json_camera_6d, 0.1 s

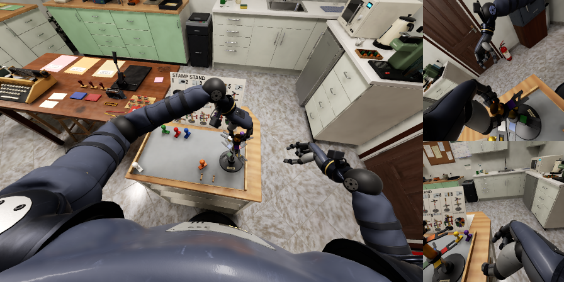R 311 51 568, -60 16 79, 44 -76 48, 32, tips 15 13 125, 15 75 125, 6 44 74, -10 40 66, -22 39 60. L 108 -18 571, -1 54 84, -99 -14 8, 22, tips 16 -27 124, 25 -64 125, 6 -64 125, -10 -43 56, -22 -42 51. Base. Head 8 57. Camera 716, 0 -54 -84
{"right": {"position": [0.311, 0.051, 0.568], "rotation": [-0.671, -0.634, -0.385, 0.437, -0.758, 0.485], "gripper": 0.032, "thumb": [0.015, 0.013, 0.125], "index": [0.015, 0.075, 0.125], "middle": [0.006, 0.044, 0.074], "ring": [-0.010, 0.040, 0.066], "little": [-0.022, 0.039, 0.060]}, "left": {"position": [0.108, -0.018, 0.571], "rotation": [-0.165, 0.827, -0.537, -0.986, -0.142, 0.085], "gripper": 0.022, "thumb": [0.016, -0.027, 0.124], "index": [0.025, -0.064, 0.125], "middle": [0.006, -0.064, 0.125], "ring": [-0.010, -0.043, 0.056], "little": [-0.022, -0.042, 0.051]}, "base": [0.000, 0.000, 0.000], "head": [0.139, 0.998]}

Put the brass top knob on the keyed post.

{"right": {"position": [0.311, 0.051, 0.568], "rotation": [-0.671, -0.634, -0.385, 0.437, -0.757, 0.485], "gripper": 0.026, "thumb": [0.015, 0.017, 0.125], "index": [0.015, 0.075, 0.126], "middle": [0.006, 0.043, 0.074], "ring": [-0.010, 0.040, 0.067], "little": [-0.021, 0.039, 0.060]}, "left": {"position": [0.108, -0.018, 0.572], "rotation": [-0.545, 0.700, -0.461, -0.839, -0.455, 0.300], "gripper": 0.007, "thumb": [0.017, -0.039, 0.121], "index": [0.024, -0.057, 0.124], "middle": [0.006, -0.060, 0.124], "ring": [-0.010, -0.043, 0.056], "little": [-0.021, -0.041, 0.051]}, "base": [0.000, 0.000, 0.001], "head": [0.139, 0.998]}
